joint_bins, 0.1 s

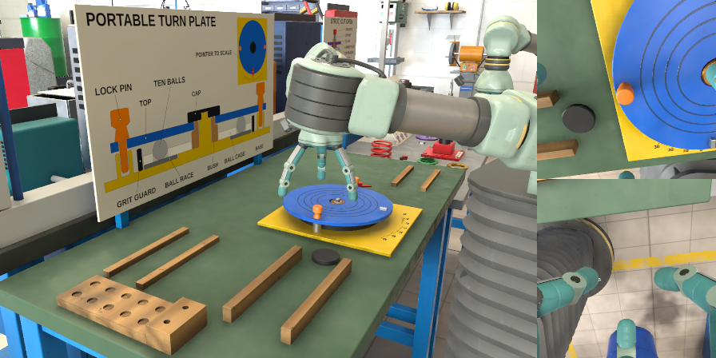R joints 115 68 -91 129 -114 126 -50, 342 -319 170, 0 0 -100, -38 -92 0, 54, tips 0 -35 147, 30 17 147, -30 17 147. L joints 106 54 -97 112 -116 111 -34, 451 272 113, 1 0 -100, 57 -82 1, 142, tips 0 79 147, 69 -40 147, -69 -40 147. Torso joints 291. Base. Camera -113 993 424, 67 -68 -31, -71 -70 1

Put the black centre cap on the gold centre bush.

128 128 128 128 128 128 128 97 128 128 128 128 128 128 128 128 128 128 134 128 133 127 128 131 220 128 128 128 128 128 128 128 128 128 128 128 128 128
